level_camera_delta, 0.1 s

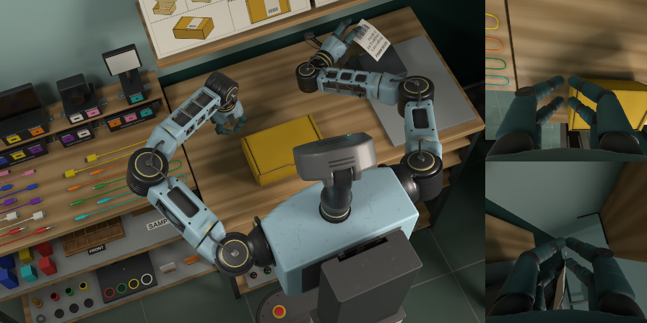R 209 1489 1221, 62 0 78, 19 -97 -15, 0, tips 18 -7 130, 19 6 131, -19 5 131, -19 -8 131. L -154 1548 939, 1 99 10, 92 -5 40, 5, tips 19 10 131, 19 -11 131, -19 -11 131, -19 10 131. Base. Camera 2504, -7 88 47, 100 8 0

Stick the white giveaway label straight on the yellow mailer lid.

R463500500500495500500t500501499i500496499m500496499r500503498 L500500500500500500499t500500500i500500500m500499500r500501500 B498491486
